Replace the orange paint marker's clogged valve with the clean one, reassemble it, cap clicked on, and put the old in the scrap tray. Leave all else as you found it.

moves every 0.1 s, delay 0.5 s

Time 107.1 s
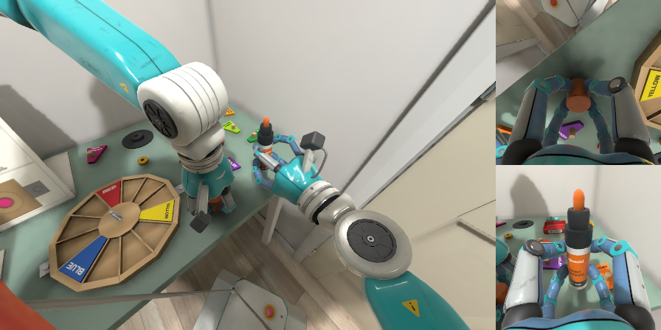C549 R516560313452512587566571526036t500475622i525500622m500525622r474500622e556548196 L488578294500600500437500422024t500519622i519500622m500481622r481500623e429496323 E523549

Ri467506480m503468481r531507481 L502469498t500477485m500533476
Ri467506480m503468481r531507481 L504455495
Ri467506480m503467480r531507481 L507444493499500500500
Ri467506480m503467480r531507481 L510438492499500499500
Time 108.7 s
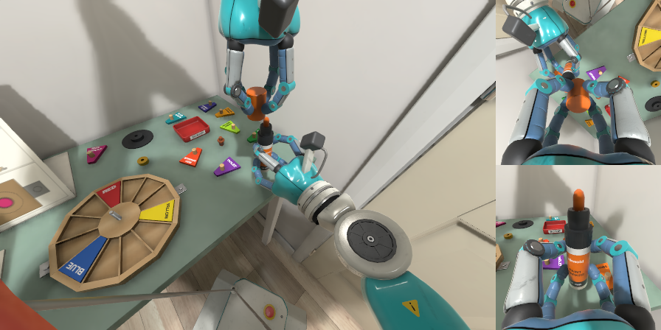C549 R516560313452512587566571526036t500475622i525500622m500525622r474500622e556548196 L510532312502600497437499422021t500517621i517500621m500483621r483500621e440469329 E523549

Ri467506480m503468481r531507481
Ri467506480m503467480r531507481
Ri467506480m503467480r531507481
Ri467506480m503467480r531507481
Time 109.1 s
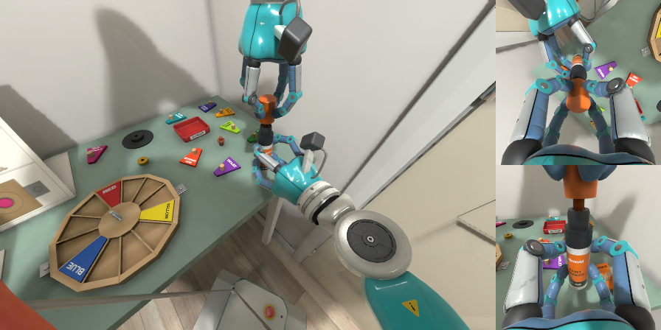C549 R516560313452512587566571526036t500475622i525500622m500525622r474500622e555547196 L512539314502600497437499422021t500517621i517500621m500483621r483500621e442471329 E523549

Ri467506480m503468481r531507481 L500499498
Ri467506480m503468481r531507481 L500500497
Ri467506480m503467480r531507481 L500502498
Ri467506480m503467480r531507481 L500504499
Ri467506480m503467480r531507481 L500505499
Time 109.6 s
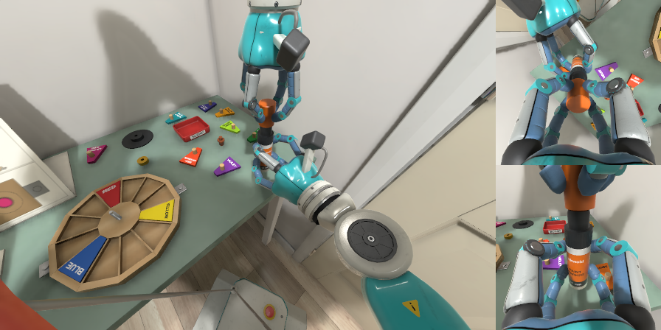C549 R516560313452512587566571526036t500475622i525500622m500525622r474500622e555548196 L512540314502600497437499422021t500517621i517500621m500483621r483500621e442472329 E523549

Ri467507480m503467481r531507481 L500504499
Ri467507480m503468481r531507481 L500504499
Ri467507480m503467480r531507481 L500504499
Ri467507480m503467480r531507481 L500504499
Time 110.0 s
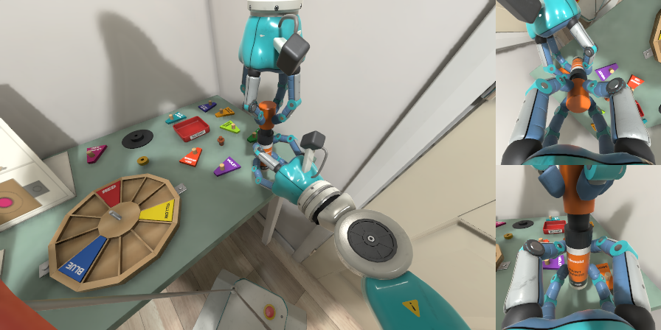C549 R516560313452512587566571526036t500475622i525500622m500525622r474500622e555548196 L512541314502600497437499422021t500517621i517500621m500483621r483500621e442473329 E523549

Ri467507480m503467480r531507481 L500504500
Ri468507480m503468481r531507481 L500504500
Ri468507480m503467480r531507481 L500505499
Ri468507480m503466479r531507481 L500506499
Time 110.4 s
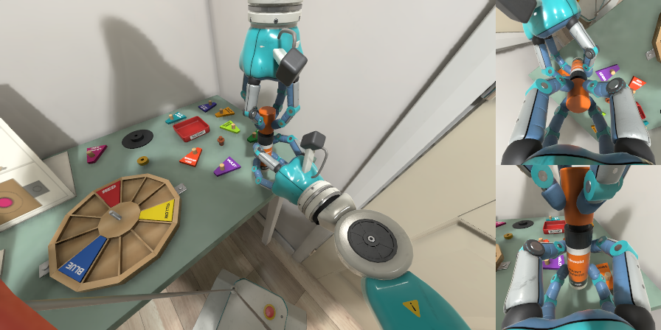C549 R516560313452512587566571526036t500475622i525500622m500525622r474500622e555548196 L512543313502600497437499422021t500517621i517500621m500483621r483500621e442474329 E523549

Ri468507481m503465478r531507481 L499507499
Ri469507482m503465478r532507481 L499507499
Ri468507481m503465478r532507481 L499508499
Ri469507482m503465478r532507481 L500510499
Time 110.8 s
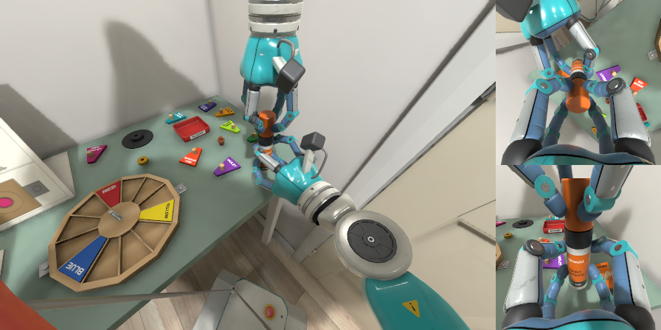C549 R516561313452512587566571526036t500475622i525500621m500525622r474500622e556548196 L513545313502600497437499423020t500517621i517500621m500483621r483500621e443475329 E523549

R500498499500500500500i469507482m503465478r532507481 L500498499
Rt500523488i468500481m500468481r533500481
hold
hold
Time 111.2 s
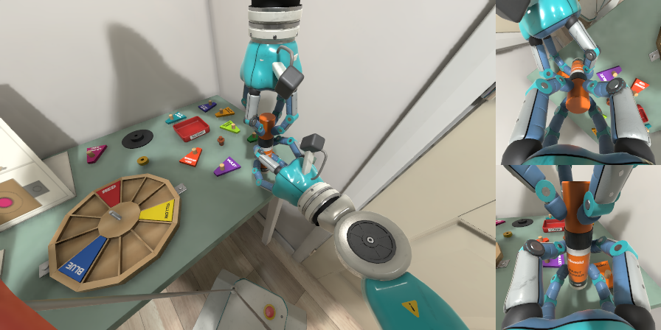C549 R516562313452513587566571526036t500475622i525500621m500525622r474500622e556548196 L513546313502600497437500423020t500516621i517500621m500483621r483500621e443476329 E523549

hold
hold
L499498499
L499496499
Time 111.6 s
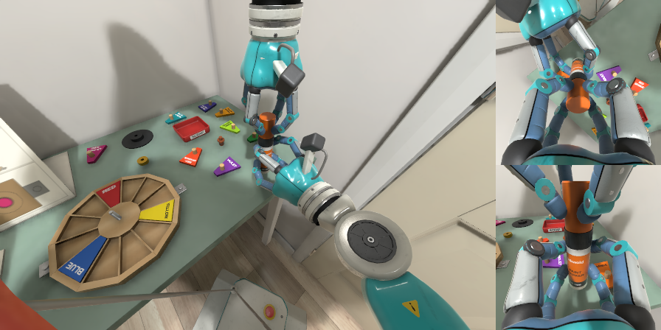C549 R516561313452513587566571526036t500476622i525500621m500525622r474500622e556548196 L513546313502600497437499422020t500516621i517500621m500483621r483500621e443475329 E523549

L500495500
L500495500
hold
R500501499
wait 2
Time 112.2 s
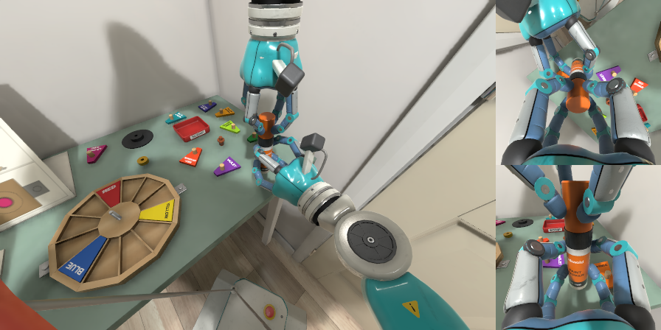C549 R516561313452512587566571526036t500475622i525500621m500525622r474500622e556548196 L513545313502600497437499422021t500516621i517500621m500483621r483500621e443475329 E523549

L500499499
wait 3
Lt500479487i469500478m500531478r532500477
Lt500490495i484500492m500516492r516500492
Lt500501500i500500501m500500501r500500501
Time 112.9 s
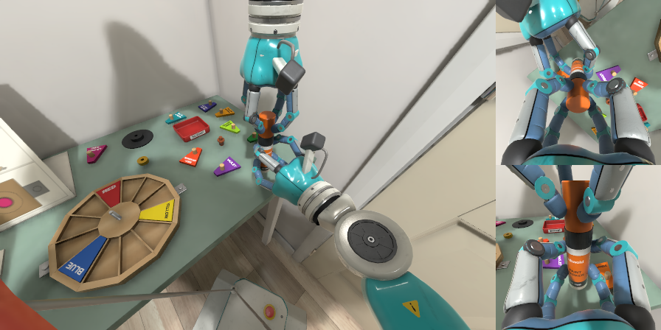C549 R516561313452512587566571526036t500475622i525500621m500525622r474500622e556548196 L513545313502600497437499422021t500516621i517500621m500483621r483500621e443475329 E523549

Lt500502500i501500500m500499500r499500500
Lt500502500i502500500m500498500r498500500
Lt500503500i503500499m500497499r497500499
Lt500506501i506500500m500494500r493500500
Lt500506501i507500501m500493501r493500500
Lt500505501r494500501
Lt500504501i504500501
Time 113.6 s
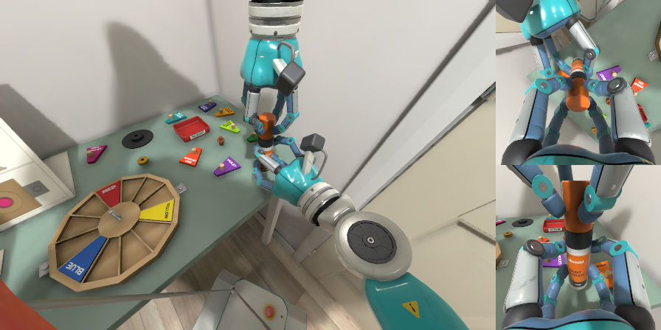C549 R516561313452513587566571526036t500476622i525500621m500525622r474500622e556548196 L513545313502600497437499422026t500519622i520500622m500480622r481500623e443475329 E523549

hold
L499492500
L499482500r499500500
L498476501
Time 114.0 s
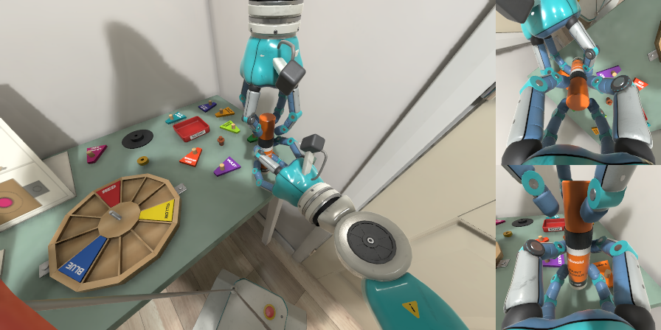C549 R516561313452513587566571526036t500476622i525500621m500525622r474500622e556548196 L513545313502600497437499422038t500525622i526500622m500474622r474500622e443475329 E523549

L496474502501499500500
L483483510503496498500
L465498520506491497500
L452512527508489496500
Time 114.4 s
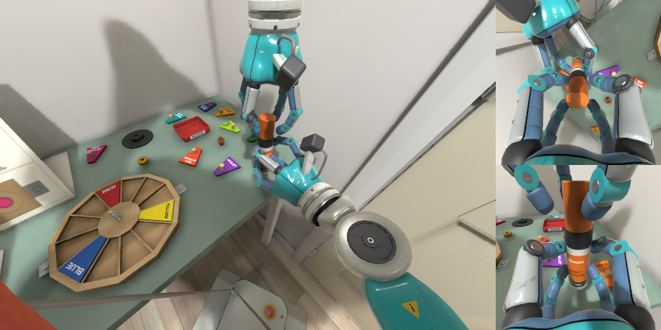C549 R516561313452513587566571526036t500476622i525500621m500525622r474500622e556548196 L512541313502600497437499422041t500528623i527500623m500473623r473500623e442473329 E523549

L447519530510488495500
L450526531510487494500
L454533532510487493500
L470541528509488494500
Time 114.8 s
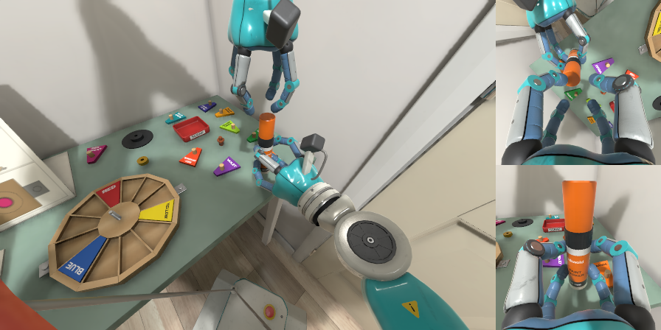C549 R516561313452513587566571526036t500476622i525500621m500525622r474500622e556548196 L505536318505600502442505418042t500528623i527500623m500473623r472500623e433469329 E523549

L491547522508488494500
L504543514507491494500
L506530509505494496500
L504515504503496498500
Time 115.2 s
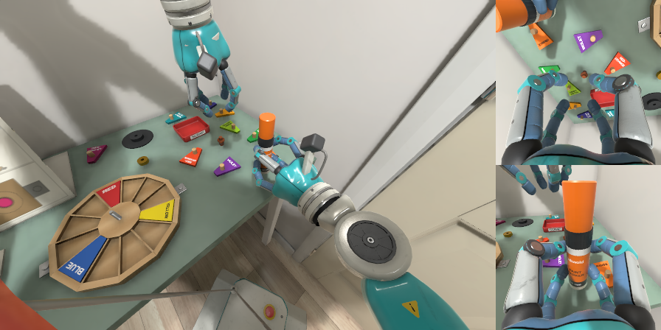C549 R516561313452513587566571526036t500476622i525500621m500525622r474500622e556548196 L484547332511598518460521411042t500528623i527500623m500473623r472500623e410472324 E523549

hold
hold
hold
L500499500
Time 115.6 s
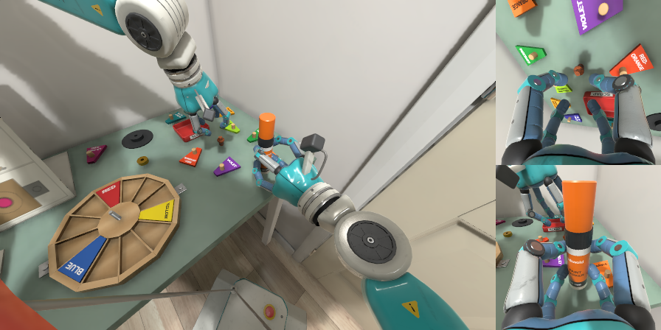C549 R516561313452513587566571526036t500476622i525500621m500525622r474500622e556548196 L483564339515594529474532409042t500528623i527500623m500473623r472500623e409484322 E523549

Lt500498500i499500500m500501500r501500500
L501504500i498500500m500502500r502500500
L502511500t500494498i492500498m500508498r508500498
L503515502t500497500i496500500m500503500r504500500
L502517504t500496499i495500499m500505499r506500499
L502516504t500501501i502500501m500498501r498500501
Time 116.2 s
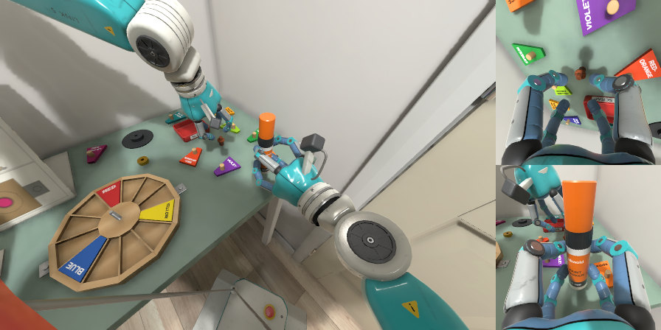C549 R516561313452513587566571526036t500476622i525500621m500525622r474500622e556548196 L483566340516594530476533409042t500528623i527500623m500473623r472500623e409485322 E523549

L502514504t500498499i497500499m500503499r503500499
L502509503t500501501i501500501m500498501r499500501
Lt500498499i497500499m500503499r503500499
Lt500501501i502500501m500498501r498500501
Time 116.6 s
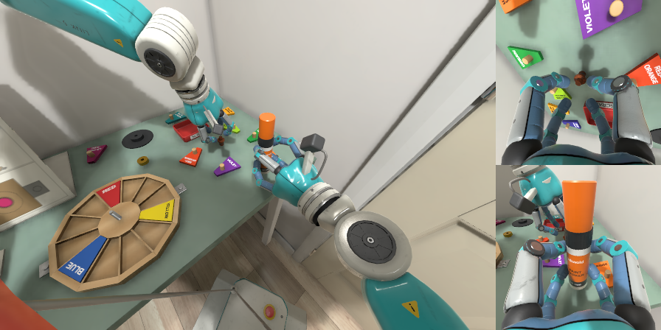C549 R516561313452513587566571526036t500476622i525500621m500525622r474500622e556548196 L484571341515594530476533409033t500523622i523500622m500477622r477500622e412489321 E523549

Lm500499501
Lt500500501i501500501m500499501r500500501
Lt500495500i496500500m500504500r504500500
Lm500505500r505500500
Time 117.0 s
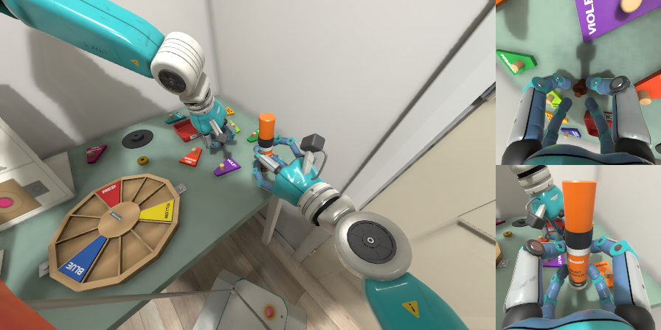C549 R516561313452513587566571526036t500476622i525500621m500525622r474500622e556548196 L485577342516594530475533409031t500523623i522500622m500478622r478500622e413492321 E523549

Lt500495500i495500500r505500500
Lt500495500i496500500m500504500r505500500
Lt500495500i496500500m500505500r505500500
Lt500495500i495500500r505500500
Lt500495500i495500500m500505500r505500500
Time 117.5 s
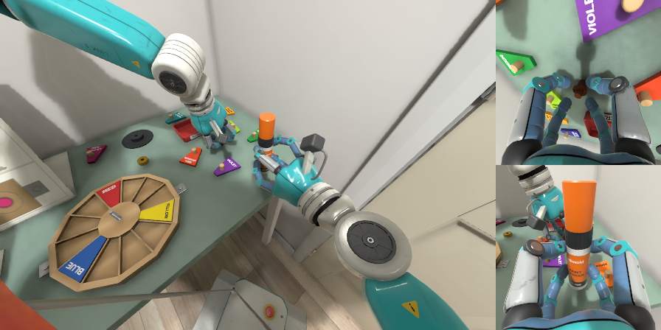C549 R516561313452513587566571526036t500476622i525500621m500525622r474500622e556548196 L485576342516594530475533409028t500520623i521500623m500479623r479500623e413492321 E523549

Lt500495500i495500500m500505500r505500500
Lt500500499i495500500m500501500
Lt500501500i495500500r500500499
Li495500500m500500499
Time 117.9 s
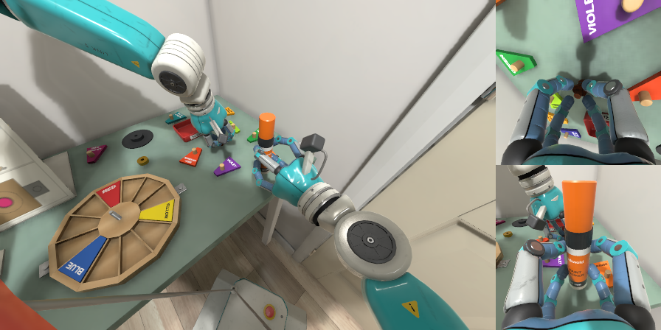C549 R516561313452513587566571526036t500476622i525500621m500525622r474500622e556548196 L485576342516594530475533409017t500514623i516500623m500484623r485500623e413492321 E523549

Lt500496498i495500497m500507497r506500497
Lt500491496i489500493m500514494r514500494
Lt500488494i485500490m500518491r518500491
R495499497500498500500 L499494500i484500490r518500490
